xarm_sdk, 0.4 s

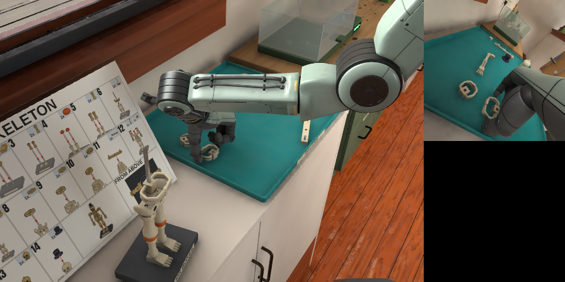R 566 25 25, 0 0 -100, -15 -99 0, 39, tips 19 16 149, 20 96 150, 8 52 90, -14 48 79. Camera 165 718 694, 38 -68 -63, -87 -49 0
arm.set_servo_cartesian([566.0, 25.2, 25.1, 179.9, -0.1, -8.8])
arm.set_gripper_position(291)
arm.move_thumb(19.2, 15.9, 148.7)
arm.move_index(19.6, 96.5, 150.5)
arm.move_middle(8.2, 52.3, 89.8)
arm.move_ring(-13.5, 48.4, 79.3)

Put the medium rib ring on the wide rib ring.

arm.set_servo_cartesian([565.8, 25.2, 25.2, 179.9, -0.1, -8.8])
arm.set_gripper_position(130)
arm.move_thumb(19.1, 23.4, 148.7)
arm.move_index(19.6, 87.9, 150.5)
arm.move_middle(8.2, 53.1, 89.5)
arm.move_ring(-13.5, 47.6, 79.9)
